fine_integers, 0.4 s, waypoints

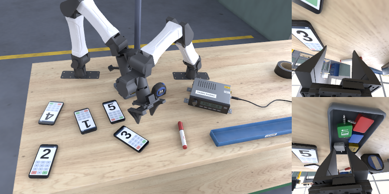R 223 -56 18, 25 26 -93, -74 67 0, 31. L 411 19 40, 37 30 -88, -62 79 0, 75. Camera 1097 -57 765, -74 8 -66, 6 100 6
22305,-5592,1834,-11299,25544,2054,3093,41122,1917,4021,-8653,25187,2236,7500

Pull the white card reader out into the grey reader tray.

22170,-5799,3793,-11271,25681,1955,3094,42713,4500,5739,-9475,24973,2577,7494
